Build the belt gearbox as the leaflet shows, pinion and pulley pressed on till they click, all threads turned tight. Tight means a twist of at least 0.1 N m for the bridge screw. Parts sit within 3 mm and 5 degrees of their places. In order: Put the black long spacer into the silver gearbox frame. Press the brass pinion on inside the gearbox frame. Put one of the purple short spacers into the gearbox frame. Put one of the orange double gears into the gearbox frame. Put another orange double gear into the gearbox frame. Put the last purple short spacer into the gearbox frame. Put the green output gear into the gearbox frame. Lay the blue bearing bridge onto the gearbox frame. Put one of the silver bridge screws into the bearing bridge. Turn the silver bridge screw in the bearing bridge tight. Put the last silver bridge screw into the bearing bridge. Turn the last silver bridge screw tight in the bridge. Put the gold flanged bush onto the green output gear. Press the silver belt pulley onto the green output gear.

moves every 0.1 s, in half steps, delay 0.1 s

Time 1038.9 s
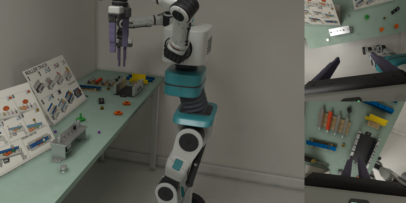C520 R455642802500600500600500494020e527568822 L468579618500600500527500596128e531531580

hold
hold
hold
Le493506495
hold
hold
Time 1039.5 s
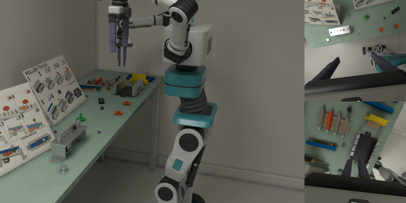C520 R455642802500600500600500494020e528568822 L469579618500600500527500596128e530532579

hold
hold
hold
Le494508493
hold
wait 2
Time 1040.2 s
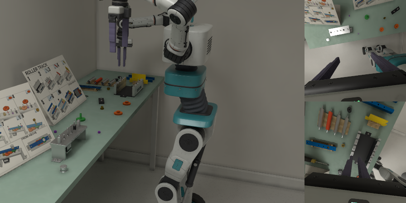C520 R455642802500600500600500494020e528568822 L469579617500600500527500596128e529533578

hold
hold
Le493506495
hold
hold
hold
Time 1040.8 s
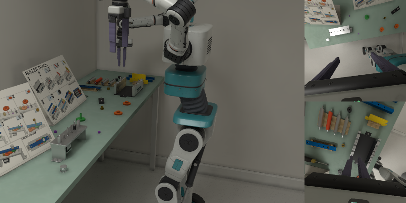C520 R455642802500600500600500494020e528568822 L468579618500600500527500596128e528534577

hold
Le505494504
Le516480515
Le525472525
Le520478521
hold
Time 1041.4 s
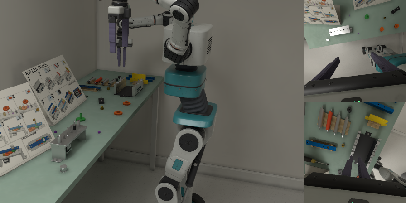C520 R455643802500600500600500494020e527568822 L469579618500600500527500596128e531530580

hold
hold
hold
hold
Le494508493
hold
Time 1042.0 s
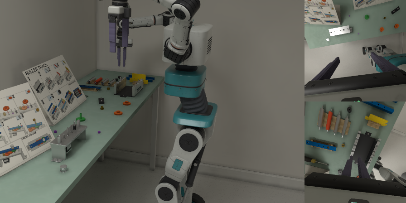C520 R455642802500600500600500494020e527568822 L469579618500600500527500596128e532529581

hold
hold
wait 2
Le492508493
hold
hold
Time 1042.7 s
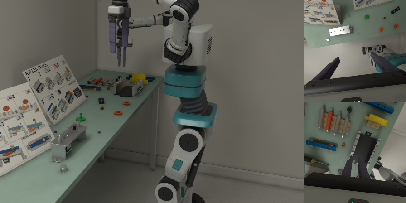C520 R455642802500600500600500494020e528568822 L469578618500600500527500596128e531531580

hold
hold
Le495504496
hold
hold
Le495506496
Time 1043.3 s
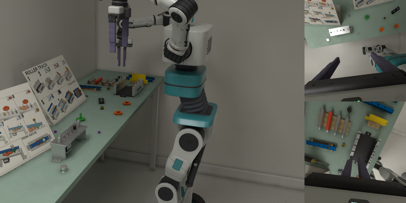C520 R455642802500600500600500494020e527568822 L468579617500600500527500596128e530532579

hold
hold
hold
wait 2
Le493506495
hold
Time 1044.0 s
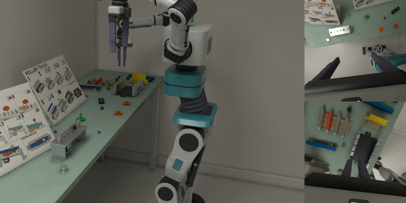C520 R455642802500600500600500494020e528568822 L468579618500600500527500596128e529533578

hold
hold
hold
Le495506496
hold
hold
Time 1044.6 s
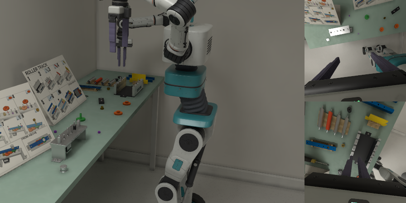C520 R455643802500600500600500494020e527568822 L469579618500600500527500596128e528534577

hold
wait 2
Le516482515
Le527468525
Le524474522
hold
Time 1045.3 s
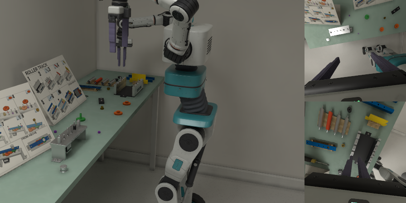C520 R455642802500600500600500494020e527568822 L468579618500600500527500596128e531531580

hold
hold
hold
hold
Le494508493
hold
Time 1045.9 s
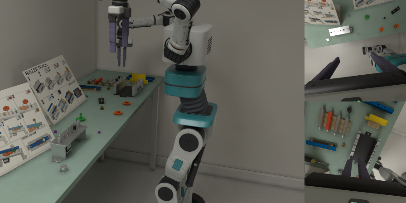C520 R455642802500600500600500494020e527568822 L469578618500600500527500596128e532529581

hold
hold
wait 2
Le492508493
hold
hold
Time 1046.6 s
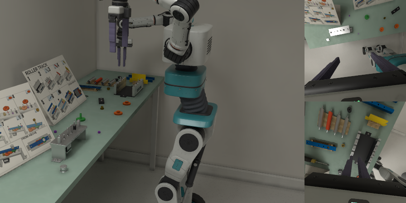C520 R455642802500600500600500494020e528568822 L469578618500600500527500596128e531531580

hold
hold
hold
Le492508493
hold
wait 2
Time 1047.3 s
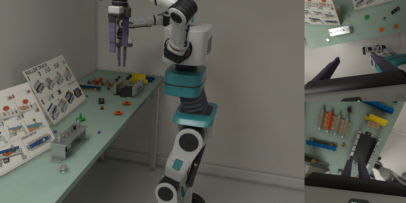C520 R455642802500600500600500494020e528568822 L468579618500600500527500596128e529532579

hold
hold
Le494508493
hold
hold
hold
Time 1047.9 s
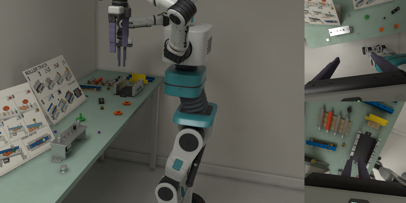C520 R455642802500600500600500494020e527568822 L469579618500600500527500596128e528533578

hold
hold
Le493506495
hold
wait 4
Le514484514
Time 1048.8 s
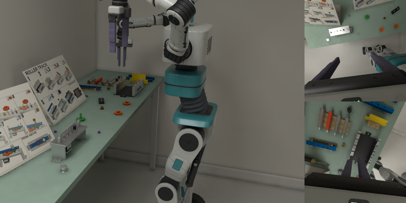C520 R455642802500600500600500494020e527568822 L469579618500600500527500596128e528534577

Le527470525
Le523472524
hold
hold
hold
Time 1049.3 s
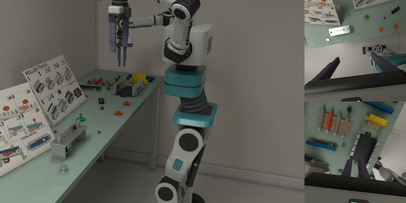C520 R455642802500600500600500494020e527568822 L469578618500600500527500596128e532529581

hold
Le496506494
hold
hold
hold
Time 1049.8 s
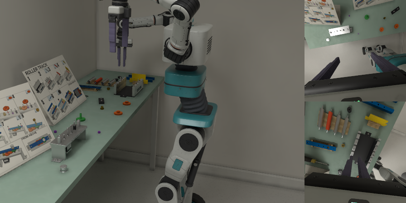C520 R455642802500600500600500494020e527568822 L468579618500600500527500596128e531530581

Le494508493
hold
hold
hold
hold
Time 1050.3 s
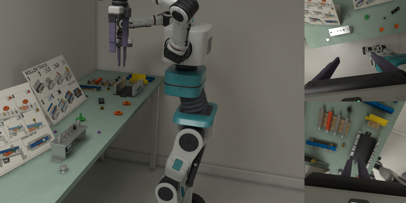C520 R455642802500600500600500494020e527568822 L469579617500600500527500596128e531531580

Le494508493
hold
hold
Le495504496
hold
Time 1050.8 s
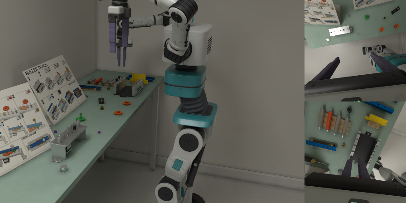C520 R455642802500600500600500494020e527568822 L468579617500600500527500596128e530532579

hold
hold
hold
Le495506496
hold
hold
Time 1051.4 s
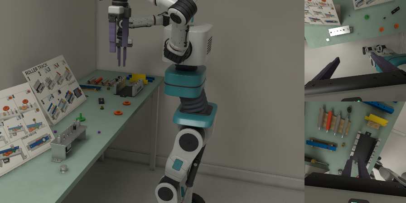C520 R455643802500600500600500494020e527568822 L469579618500600500527500596128e529533578

hold
hold
hold
Le493506495
hold
hold
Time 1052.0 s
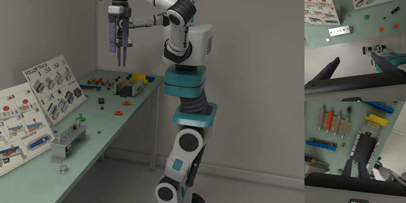C520 R455642802500600500600500494020e527568822 L468578618500600500527500596128e528534578

hold
hold
Le506492507
Le519478518
Le525472525
Le519480518
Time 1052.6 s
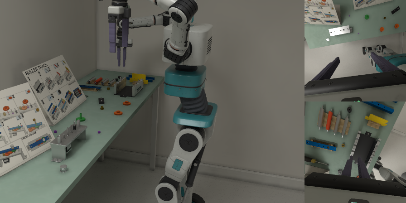C520 R455642802500600500600500494020e527568822 L468579617500600500527500596128e530532579

hold
hold
hold
hold
Le495506496
hold
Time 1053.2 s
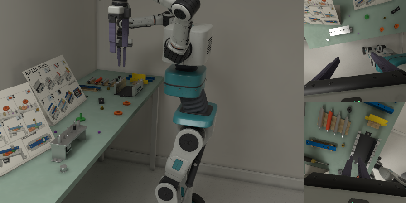C520 R455642802500600500600500494020e527568822 L469579618500600500527500596128e532529581

hold
hold
hold
Le494506493
hold
Le494506493
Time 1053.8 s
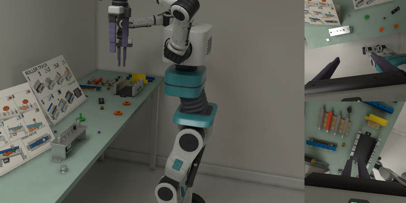C520 R455642802500600500600500494020e528568822 L469578618500600500527500596128e531531580

hold
hold
hold
hold
Le493506495
hold
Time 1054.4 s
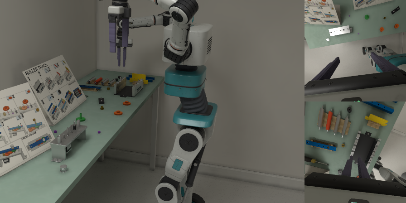C520 R455642802500600500600500494020e527568822 L469579618500600500527500596128e530531579

hold
hold
hold
Le495506496
hold
hold
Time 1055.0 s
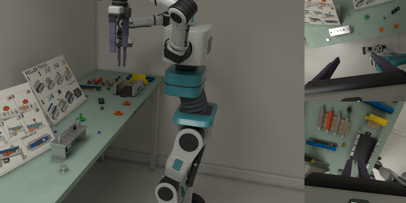C520 R455642802500600500600500494020e527568822 L469579618500600500527500596128e529533578

hold
hold
Le493506495
hold
hold
hold
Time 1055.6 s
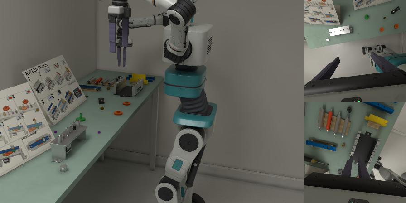C520 R455642802500600500600500494020e528568822 L468579618500600500527500596128e528534578

hold
Le516482515
Le527470525
Le520476521
hold
hold
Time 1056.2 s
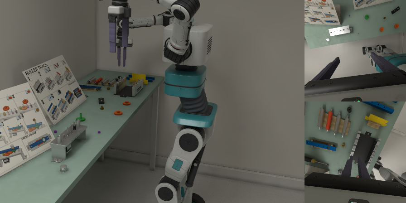C520 R455642802500600500600500494020e527568822 L469578618500600500527500596128e532529581

hold
hold
Le495506496
hold
hold
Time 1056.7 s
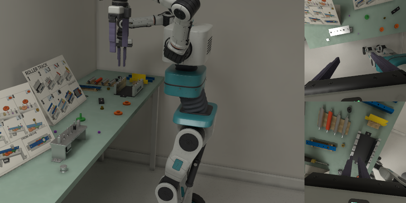C520 R455643802500600500600500494020e527568822 L469579618500600500527500596128e532530581

hold
hold
Le496506494
hold
Le492508493
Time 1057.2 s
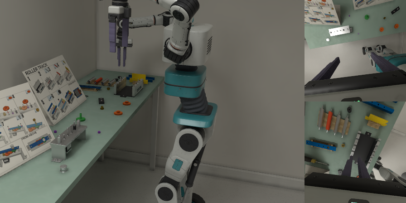C520 R455642802500600500600500494020e528568822 L469579618500600500527500596128e531531580

hold
hold
hold
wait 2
Le494508493
hold
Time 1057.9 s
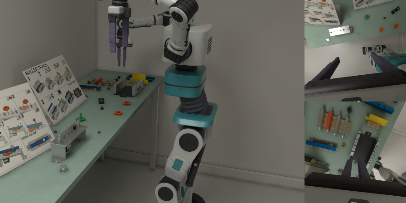C520 R455642802500600500600500494020e527568822 L469579618500600500527500596128e530532579

hold
hold
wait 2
Le493506495
hold
hold
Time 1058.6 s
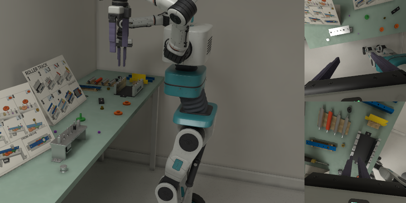C520 R455642802500600500600500494020e527568822 L469579618500600500527500596128e529533578

hold
hold
hold
Le493506495
hold
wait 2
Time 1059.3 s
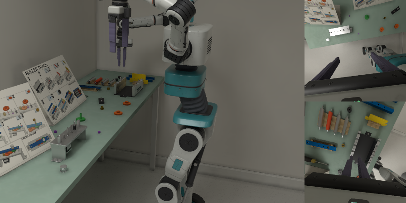C520 R455642802500600500600500494020e527568822 L468579618500600500527500596128e528534577

hold
Le505494504
Le516482515
Le525472525
Le522476521
hold
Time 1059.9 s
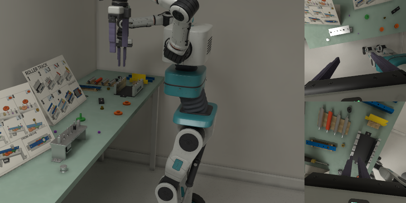C520 R455643802500600500600500494020e527568822 L469579618500600500527500596128e531531580

hold
hold
hold
hold
Le492508493
hold
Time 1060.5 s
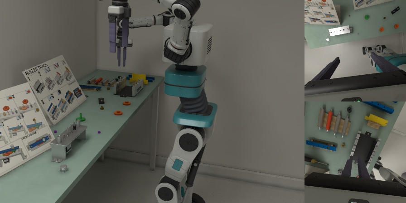C520 R455642802500600500600500494020e527568822 L469578618500600500527500596128e532529581

hold
hold
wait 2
Le494508493
hold
hold
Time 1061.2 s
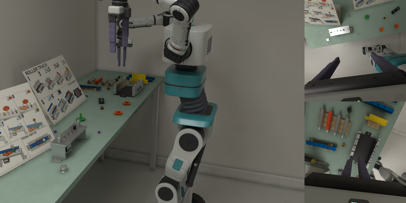C520 R455642802500600500600500494020e527568822 L469578618500600500527500596128e531531580

hold
hold
Le495506496
hold
Le493506495
hold
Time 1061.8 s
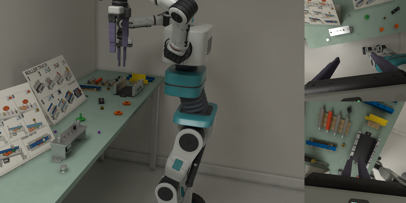C520 R455642802500600500600500494020e528568822 L468579617500600500527500596128e530532579

hold
hold
hold
Le493506495
hold
hold
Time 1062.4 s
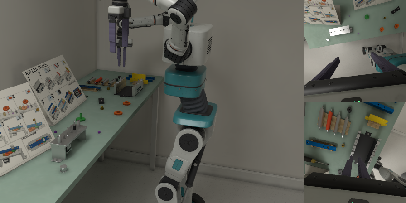C520 R455642802500600500600500494020e528568822 L469579618500600500527500596128e529533578

hold
hold
Le493506495
hold
hold
hold
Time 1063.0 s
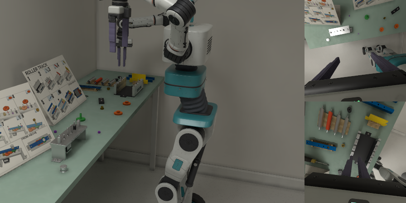C520 R455642802500600500600500494020e527568822 L468579618500600500527500596128e528534577

hold
Le505494504
Le516482515
Le525472525
Le522476521
hold
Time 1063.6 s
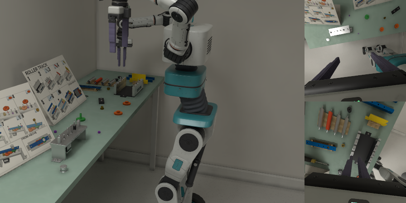C520 R455643802500600500600500494020e527568822 L469579617500600500527500596128e531531580

hold
hold
hold
hold
Le494508493
hold
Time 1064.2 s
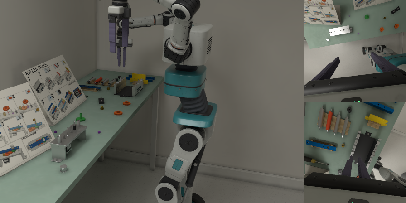C520 R455642802500600500600500494020e527568822 L469579618500600500527500596128e532529581

hold
hold
hold
hold
Le494508493
hold
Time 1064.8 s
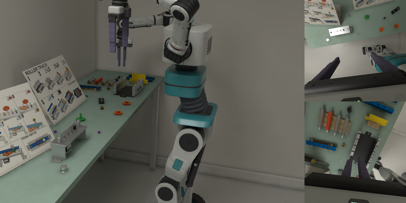C520 R455642802500600500600500494020e528568822 L469579618500600500527500596128e531530581

hold
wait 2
Le495504496
hold
Le494506493
hold
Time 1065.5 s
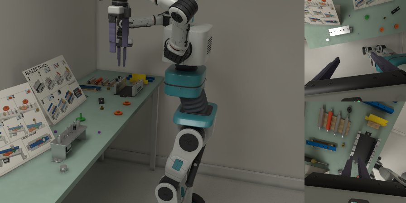C520 R455642802500600500600500494020e528568822 L468579617500600500527500596128e530532579

hold
hold
hold
Le495506496
hold
hold
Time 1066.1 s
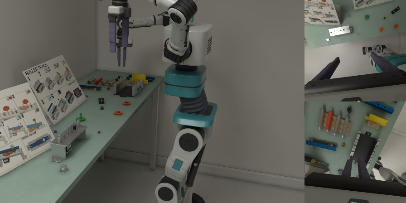C520 R455643802500600500600500494020e527568822 L469579618500600500527500596128e529533578

hold
hold
Le495506496
hold
hold
hold
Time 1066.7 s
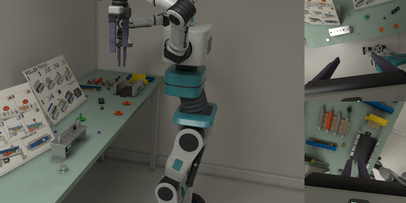C520 R455642802500600500600500494020e528568822 L468579618500600500527500596128e528534577

hold
hold
Le513484511
Le525470525
Le523474524
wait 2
